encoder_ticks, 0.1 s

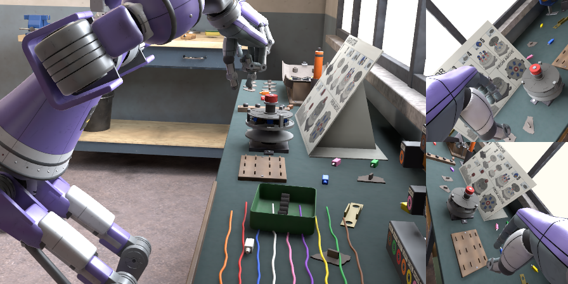R joints 148 77 -82 124 105 -76 11, 432 -223 213, 0 0 -100, 77 64 0, 10, tips 15 29 125, 15 65 125, 7 43 74, -10 40 66. L joints 152 66 -83 127 93 -81 43, 446 179 223, 0 0 -100, -93 36 0, 47, tips 16 -16 124, 23 -77 125, 6 -77 125, -10 -40 66. Torso joints 299. Base. Camera 448 -1292 400, -7 96 -29, 100 7 2
3733,2924,1115,3456,3246,1187,2177,10,15,29,125,15,65,125,7,43,74,-10,40,66,3773,2803,1101,3495,3109,1129,2537,47,16,-16,124,23,-77,125,6,-77,125,-10,-40,66,299,0,0,2048

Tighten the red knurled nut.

done
